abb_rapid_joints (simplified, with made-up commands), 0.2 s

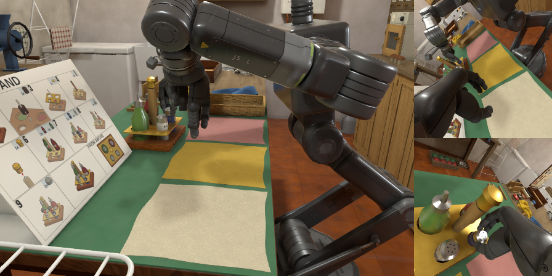R joints 112 -7 -101 85 84 -112 147, 458 47 90, 1 -3 -100, 50 -87 3, 22, tips 15 26 124, 23 62 126, 6 64 125, -10 43 56, -22 42 51. L joints 106 82 -78 81 128 -112 -86, 368 473 182, -1 0 -100, 17 98 0, 37, tips 15 -20 124, 24 -72 125, 6 -72 125, -10 -40 66, -22 -39 60. Torso joints 194. Base. Camera 365 1066 385, -2 -93 -36, -100 3 0
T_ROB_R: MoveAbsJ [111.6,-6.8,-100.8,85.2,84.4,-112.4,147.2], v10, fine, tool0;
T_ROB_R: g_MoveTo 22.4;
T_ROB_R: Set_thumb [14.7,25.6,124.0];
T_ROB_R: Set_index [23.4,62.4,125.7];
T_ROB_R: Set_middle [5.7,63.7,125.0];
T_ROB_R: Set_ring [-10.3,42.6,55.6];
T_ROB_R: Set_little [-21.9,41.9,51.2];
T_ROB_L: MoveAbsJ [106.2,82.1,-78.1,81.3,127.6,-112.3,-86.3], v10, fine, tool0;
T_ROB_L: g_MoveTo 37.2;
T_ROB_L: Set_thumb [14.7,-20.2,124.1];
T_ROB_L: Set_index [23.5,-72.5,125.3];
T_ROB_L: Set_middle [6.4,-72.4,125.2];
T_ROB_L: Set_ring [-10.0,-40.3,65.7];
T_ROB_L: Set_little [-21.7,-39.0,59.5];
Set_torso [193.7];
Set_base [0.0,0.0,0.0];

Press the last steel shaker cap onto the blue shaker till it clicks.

T_ROB_R: MoveAbsJ [111.3,-6.9,-101.0,85.2,84.1,-112.2,147.3], v20, fine, tool0;
T_ROB_R: g_MoveTo 7.3;
T_ROB_R: Set_thumb [17.3,52.6,115.0];
T_ROB_R: Set_index [21.0,47.0,120.4];
T_ROB_R: Set_middle [5.9,51.9,119.8];
T_ROB_R: Set_ring [-10.6,42.1,56.0];
T_ROB_R: Set_little [-21.3,41.3,52.1];
T_ROB_L: g_MoveTo 37.7;
T_ROB_L: Set_thumb [14.9,-20.0,124.1];
T_ROB_L: Set_index [23.4,-72.8,125.0];
T_ROB_L: Set_middle [6.4,-72.5,125.2];
T_ROB_L: Set_ring [-10.1,-40.3,65.4];
T_ROB_L: Set_little [-21.0,-39.8,59.0];
